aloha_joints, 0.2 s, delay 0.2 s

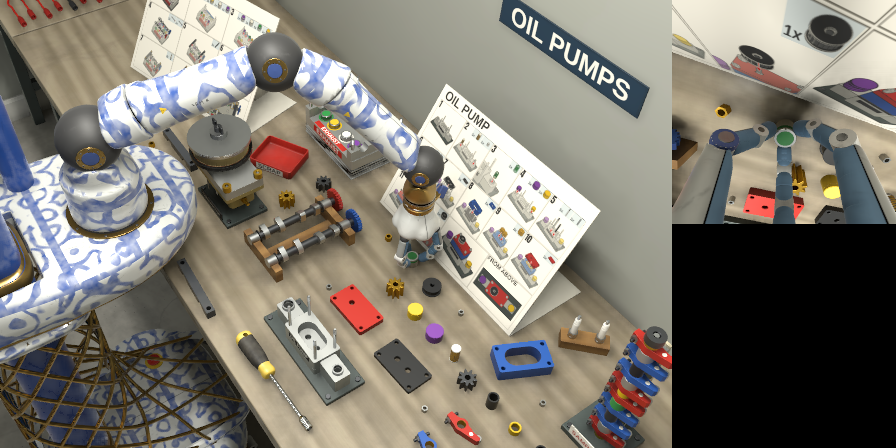R joints 19 66 -21 71 27 48 53, 553 -291 27, 0 1 -100, -17 -99 -1, 23, tips 0 -18 147, 18 10 147, -17 10 147. Torso joints 583. Base. Camera -128 -1040 1236, 37 56 -74, 84 -55 1
[0.327, 1.146, -0.371, 1.241, 0.470, 0.841, 0.926, 0.16, 0.000, -0.018, 0.147, 0.018, 0.010, 0.147, -0.017, 0.010, 0.147, 0.583, 0.000, 0.000, 0.000]

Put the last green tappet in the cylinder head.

[0.325, 1.138, -0.372, 1.244, 0.468, 0.846, 0.926, 0.05, 0.000, -0.009, 0.143, 0.005, 0.003, 0.141, -0.006, 0.004, 0.141, 0.583, 0.000, 0.000, 0.000]
